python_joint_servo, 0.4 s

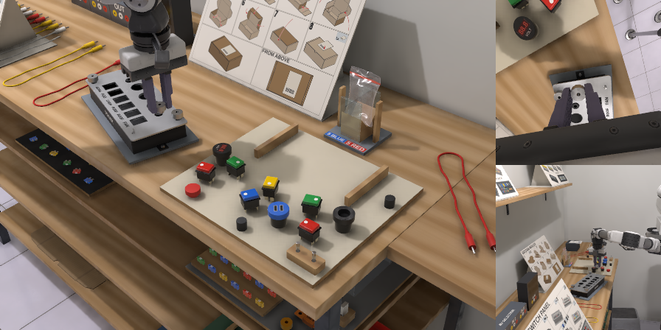R joints -65 108 86 127 73 82 -134, 618 0 113, -1 0 -100, -96 28 1, 20. Torso joints 632. Base. Camera -36 -823 736, 59 54 -60, 66 -75 -4
arm.servo_j([-1.139, 1.889, 1.509, 2.211, 1.276, 1.436, -2.347])
arm.gripper.move(0.020)
torso.move(0.632)
base.move(0.000, 0.000, 0.000)

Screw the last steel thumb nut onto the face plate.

arm.servo_j([-1.327, 1.937, 1.516, 2.324, 1.259, 1.370, -2.814])
arm.gripper.move(0.000)
